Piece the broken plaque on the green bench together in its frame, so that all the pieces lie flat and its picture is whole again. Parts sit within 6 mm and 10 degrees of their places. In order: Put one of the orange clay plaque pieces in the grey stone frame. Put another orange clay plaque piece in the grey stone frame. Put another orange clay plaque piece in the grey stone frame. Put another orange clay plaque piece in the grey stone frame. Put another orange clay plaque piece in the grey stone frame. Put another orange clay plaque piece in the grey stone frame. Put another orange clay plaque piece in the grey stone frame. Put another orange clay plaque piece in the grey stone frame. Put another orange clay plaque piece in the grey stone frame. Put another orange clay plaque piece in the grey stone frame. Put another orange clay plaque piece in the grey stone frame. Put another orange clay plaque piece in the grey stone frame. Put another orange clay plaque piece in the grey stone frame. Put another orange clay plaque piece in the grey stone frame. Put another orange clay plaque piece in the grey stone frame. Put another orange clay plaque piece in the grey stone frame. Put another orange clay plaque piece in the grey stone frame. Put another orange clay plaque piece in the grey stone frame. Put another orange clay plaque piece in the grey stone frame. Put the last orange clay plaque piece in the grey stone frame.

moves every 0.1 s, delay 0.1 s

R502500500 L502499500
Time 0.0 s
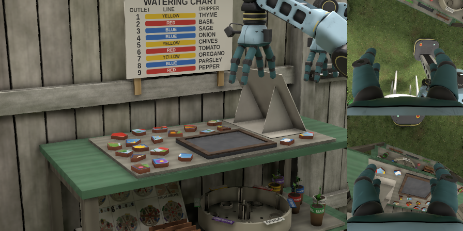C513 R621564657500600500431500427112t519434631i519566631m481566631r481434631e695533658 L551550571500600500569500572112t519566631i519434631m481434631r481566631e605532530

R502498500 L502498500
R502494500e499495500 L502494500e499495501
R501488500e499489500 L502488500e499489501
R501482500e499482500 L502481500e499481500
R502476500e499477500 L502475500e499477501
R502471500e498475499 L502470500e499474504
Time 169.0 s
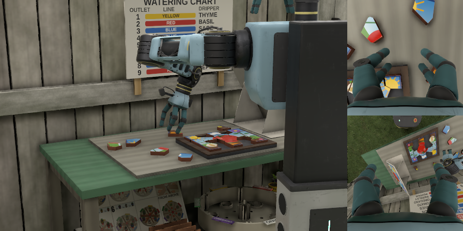C513 R586510692500600500401500486112t519434631i519566631m481566631r481434631e644479647 L492617696465592486465501594062t519539631i519461631m481461631r481539631e483540640

L425500494501511501500
L431504494501511501500
L439508494500509501500
L454511496501507501500
L470511497501505501500
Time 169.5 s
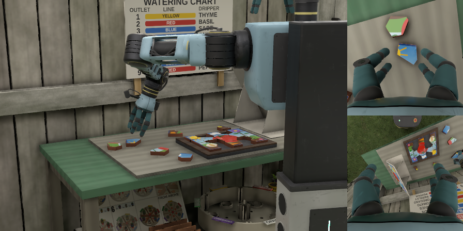C513 R586510692500600500401500486112t519434631i519566631m481566631r481434631e643479647 L461619695463592491480501598062t519539631i519461631m481461631r481539631e474539629

L485509498
L495506499
hold
hold
hold
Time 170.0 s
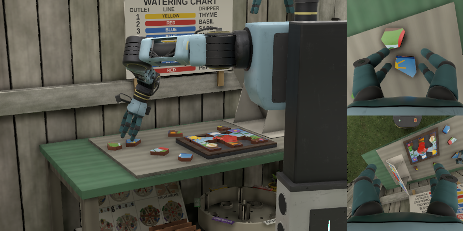C513 R586510692500600500401500486112t519434631i519566631m481566631r481434631e644479647 L455622694462592493483500599062t519539631i519461631m481461631r481539631e473540628

hold
hold
L502499499
L503499499
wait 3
L501504500
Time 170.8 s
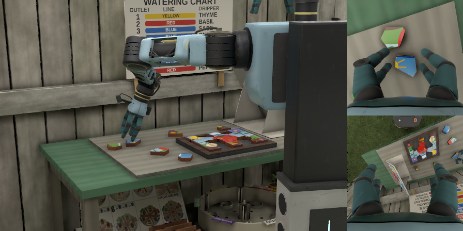C513 R586510692500600500401500486112t519434631i519566631m481566631r481434631e643479647 L456622694462592494483500599062t519539631i519461631m481461631r481539631e473540628

L502509500
L502512500
L501511499t500495500i500505500m500505500r500495500
L501508499
L501504499t500495500i500505500m500505500r500495500
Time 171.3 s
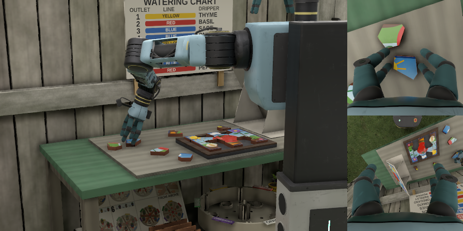C513 R586510692500600500401500486112t519434631i519566631m481566631r481434631e643479647 L456627695462592493483500598055t519535631i519464631m481464631r481536631e474542629

Lt500496500i500505500m500505500r500495500
L501500499i500505500m500505500r500495500
Lt500494499i500510498m500511498r500489498
Lt500491498i500515497m500517497r500483497
L501497499i500512497m500516497
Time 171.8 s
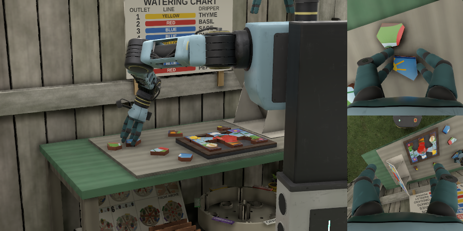C513 R586510692500600500401500486112t519434631i519566631m481566631r481434631e643479647 L456627695462592494483500599040t519529630i519472630m481466631r481534631e474543629

L501495499t500504501i500494501m500503500r500497500
L501490499
L503485499500501500500
L510480500500505500500m500505500r500495500
L520479502500510500500
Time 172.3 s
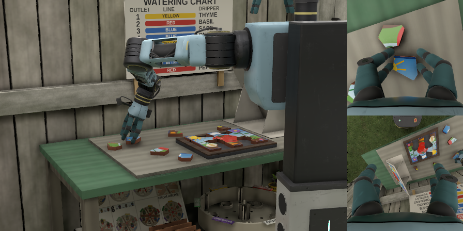C513 R586510692500600500401500486112t519434631i519566631m481566631r481434631e643479647 L456624695462592494484500599044t519531631i519470631m481466631r481534631e474542628

L539479505500519500500m500506499
L557481508500528500500r500494499
L568486509499534500500m500507499r500493499
L572493510499537500500m500507499e505494509
L574497510500537500500m500508499r500492499e509495515
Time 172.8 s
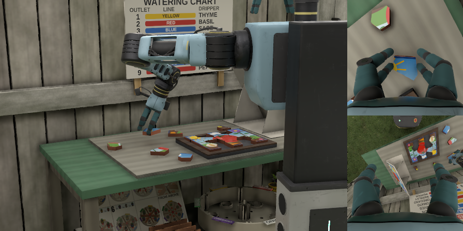C513 R586510692500600500401500486112t519434631i519566631m481566631r481434631e643479647 L476617698461592507519500598046t519531631i519469631m481466631r481534632e472538626

L575499510500537500500
L575499509500537499500m500509499r500491498
L574500509500537499500
L570500508500535499500m500510499r500490498
L564500507500531499500
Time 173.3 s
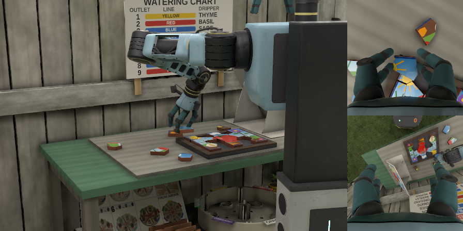C513 R586510692500600500401500486112t519434631i519566631m481566631r481434631e643480647 L510616703472592528571500570046t519531631i519469631m481466631r481533631e478537635

L549502505500524499500m500511499e516500518
L534505503500517499500r500489498
L518506501
L508506500500504500500m500512498
Lr500488499
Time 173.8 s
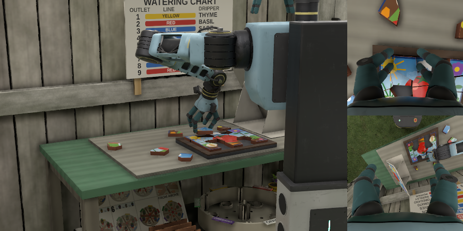C513 R586511692500600500401500486112t519434631i519566631m481566631r481434631e643479647 L525618705480592533586500552046t519531631i519469631m481466632r481533631e482537640

L501502499m500513498
L501500499
Lm500514497r500487498
hold
Lm500514497
Lm500514497r500486497
Lm500515497
Lr500485497
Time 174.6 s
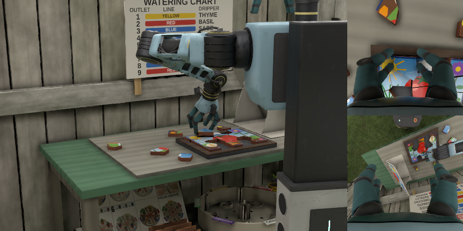C513 R586510692500600500401500486112t519434631i519566631m481566631r481434631e643479647 L525619705480592534586500551046t519531631i519469631m481467631r481533631e483538640

hold
L501501499499500499500m500516497r500484497
L501503499498500499500
L501504499
L501504499m500517496r500483496
L501503499
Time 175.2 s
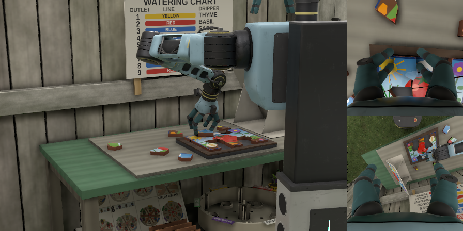C513 R586510692500600500401500486112t519434631i519566631m481566631r481434631e643479647 L525620705481593532586500551046t519531631i519469631m481467631r481533631e483538640

L501502499
L501501498m500518496r500482496
hold
L501500499
Lr500481496
Lm500519496
hold
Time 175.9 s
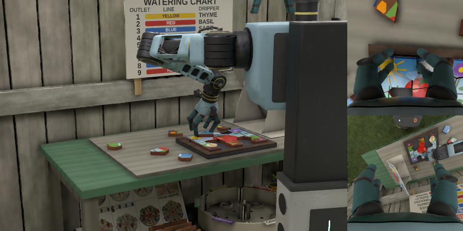C513 R586510692500600500401500486112t519434631i519566631m481566631r481434631e643479647 L525621705481593532586500551046t519531631i519469631m481467631r481533631e483539641

Lr500480496
Lm500520496
hold
L500500499r500479495
Lm500521495
hold
Lr500478495
Lm500522495
hold
Lr500477495
Lt500510500i500490500m500512498r500488498
Lm500510498r500489498
Lm500509498r500491498
Li500496500m500508499r500492499
Lm500506499r500493499
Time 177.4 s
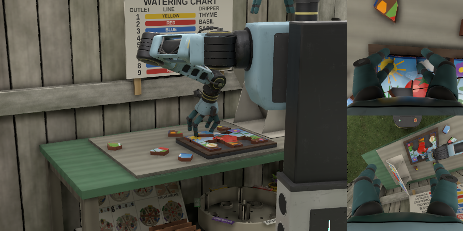C513 R586510692500600500401500486112t519434631i519566631m481566631r481434631e643479647 L525621705481593532586500551063t519540631i519461631m481467631r481533631e483539640

Lm500505499r500495499
Lm500503499r500496499
Lm500502500r500498500
Lm500501500r500499500
Lm500501500r500501500
Lm500499500r500502500
Lm500498500r500503500
